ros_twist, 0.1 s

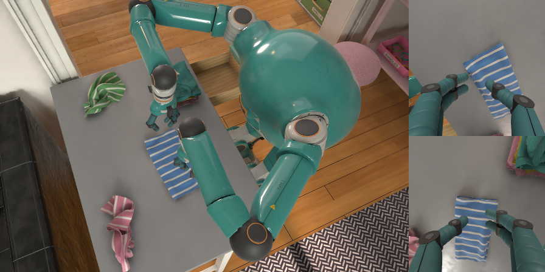R 443 -55 798, 12 2 -99, -94 -31 -12, 30, tips 0 -24 145, 12 23 147, -12 23 146. L 394 133 798, 0 -1 -100, 94 -35 0, 30, tips 0 24 146, 12 -23 146, -12 -23 147. Base. Camera 516 537 1740, -18 -46 -87, -94 33 2

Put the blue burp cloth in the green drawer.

right_twist: {linear: {x: 0.050, y: 0.016, z: -0.003}, angular: {x: -0.08, y: 0.10, z: 0.48}}
right_gripper: {position: 0.030}
right_thumb: {thumb_x: 0.000, thumb_y: 0.000, thumb_z: 0.000}
right_index: {index_x: 0.000, index_y: 0.000, index_z: 0.000}
right_middle: {middle_x: 0.000, middle_y: 0.000, middle_z: 0.000}
left_twist: {linear: {x: -0.011, y: -0.022, z: -0.005}, angular: {x: 0.00, y: 0.04, z: 0.71}}
left_gripper: {position: 0.029}
left_thumb: {thumb_x: 0.000, thumb_y: 0.000, thumb_z: 0.000}
left_index: {index_x: 0.000, index_y: 0.000, index_z: 0.000}
left_middle: {middle_x: 0.000, middle_y: 0.000, middle_z: 0.000}
cmd_vel: {linear: {x: 0.000, y: 0.000}, angular: {z: 0.00}}
